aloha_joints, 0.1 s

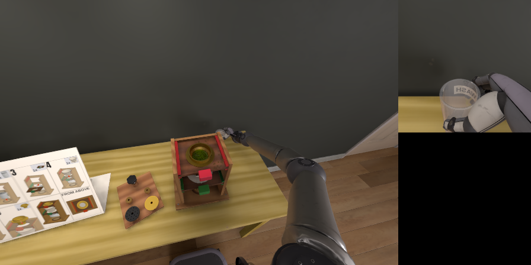R joints 71 49 80 59 -48 -9 14, 668 -253 75, 30 64 -71, 91 -42 1, 48, tips 12 9 104, 18 69 105, 3 70 105, -11 66 102. Torso joints 803. Base. Head -11 46. Camera 130 -18 698, 68 -14 -72, -20 -98 0
[1.234, 0.859, 1.403, 1.034, -0.839, -0.160, 0.247, 0.60, 0.012, 0.009, 0.104, 0.018, 0.069, 0.105, 0.003, 0.070, 0.105, -0.011, 0.066, 0.102, 0.803, 0.000, 0.000, 0.000, -0.198, 0.799]

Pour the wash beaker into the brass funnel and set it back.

[1.232, 0.858, 1.406, 1.033, -0.839, -0.159, 0.245, 0.44, 0.012, 0.008, 0.104, 0.018, 0.070, 0.105, 0.003, 0.071, 0.105, -0.011, 0.067, 0.102, 0.803, 0.000, 0.000, 0.000, -0.197, 0.799]
